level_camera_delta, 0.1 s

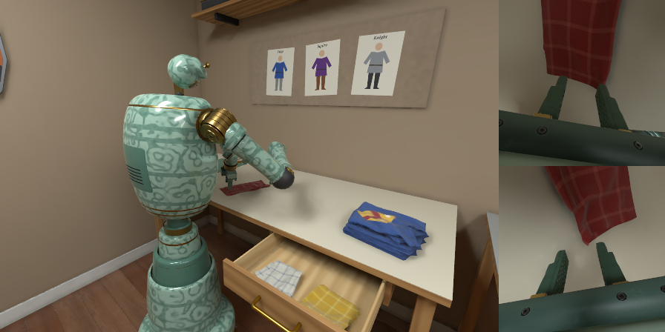R 111 456 1255, -13 90 42, -25 -44 86, 40. L -114 454 1185, -13 90 42, 27 44 -86, 40. Base. Camera 1320, 0 29 96, 100 1 0

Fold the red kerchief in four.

R498487510491499498500 L497487510491500498500 B500500500
